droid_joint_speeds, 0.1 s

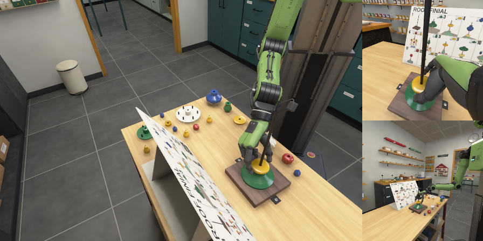R joints 3 8 89 -45 54, 552 -213 853, 34 36 -87, 76 -65 2, 43, tips 15 7 125, 15 86 126, 6 44 74, -10 40 66. Torso joints 824. Camera 975 -286 1403, -68 -28 -67, -31 95 -8

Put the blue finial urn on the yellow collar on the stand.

[-0.03, 0.02, 0.10, -0.07, 0.02, 0.55, 0.000, 0.000, 0.000, 0.000, 0.000, 0.000, 0.000, 0.000, 0.000, 0.000, 0.000, 0.000, 0.000]
